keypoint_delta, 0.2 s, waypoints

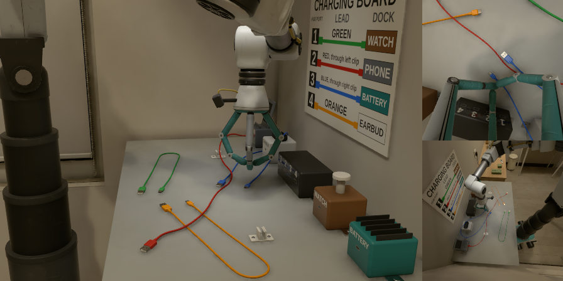R 88 332 908, -1 99 -10, 13 10 99, 12, tips 0 8 179, 13 8 168, -13 7 168. Base. Camera 362, 0 27 96, 100 0 0

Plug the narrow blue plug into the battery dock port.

R500500500499499492501501509t500515494i501500500m499500500 B500500500
